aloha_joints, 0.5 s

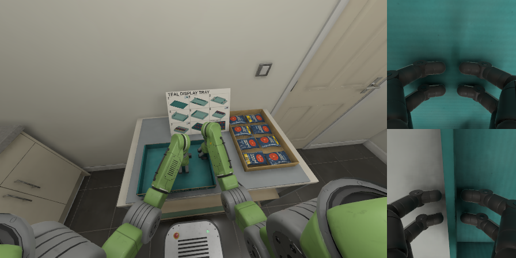R joints -10 -1 35 78 120 145 41, 490 -138 21, 0 -4 -100, 0 100 -4, 23, tips 19 -20 130, 18 20 130, -18 20 130, -18 -20 130. L joints -26 -14 57 60 134 129 -20, 447 20 6, 1 0 -100, 100 2 1, 16, tips 19 16 128, 18 -15 127, -18 -15 127, -18 16 128. Torso joints 748. Base. Camera 107 -8 741, 65 -6 -76, -9 -100 0
[-0.451, -0.245, 0.993, 1.055, 2.334, 2.250, -0.342, 0.13, 0.019, 0.016, 0.128, 0.018, -0.015, 0.127, -0.018, -0.015, 0.127, -0.018, 0.016, 0.128, -0.170, -0.024, 0.607, 1.357, 2.089, 2.532, 0.714, 0.19, 0.019, -0.020, 0.130, 0.018, 0.020, 0.130, -0.018, 0.020, 0.130, -0.018, -0.020, 0.130, 0.748, 0.000, 0.000, 0.000]

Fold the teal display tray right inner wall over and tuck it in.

[-0.448, -0.246, 0.989, 1.048, 2.334, 2.251, -0.345, 0.18, 0.019, 0.020, 0.131, 0.018, -0.019, 0.130, -0.018, -0.019, 0.130, -0.018, 0.020, 0.131, -0.140, -0.029, 0.639, 1.353, 2.104, 2.578, 0.667, 0.19, 0.018, -0.019, 0.130, 0.018, 0.019, 0.130, -0.018, 0.020, 0.130, -0.018, -0.019, 0.131, 0.747, 0.000, 0.000, 0.000]
